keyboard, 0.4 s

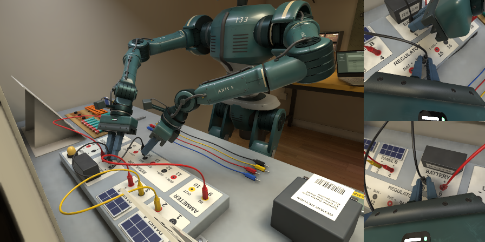R -237 327 541, -20 77 -61, -95 -1 30, 12. L -133 327 568, -66 74 9, 15 2 99, 12. Base. Camera 397, -3 39 92, 100 7 0

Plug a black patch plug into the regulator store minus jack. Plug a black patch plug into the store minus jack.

R> f6 x12 L> f6 x12
